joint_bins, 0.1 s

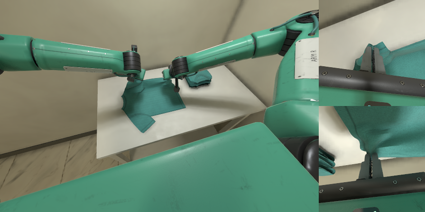R joints 106 47 -124 118 -134 58 -91, 628 -234 59, 62 -1 -78, 1 100 0, 3. L joints 105 13 -112 102 -119 71 -110, 634 -26 108, 61 0 -79, -39 -87 -30, 4. Torso joints 530. Camera 124 -22 530, 54 -16 -82, -29 -96 0

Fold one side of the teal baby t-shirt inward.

127 130 128 131 122 129 131 0 128 128 127 133 123 130 134 7 128
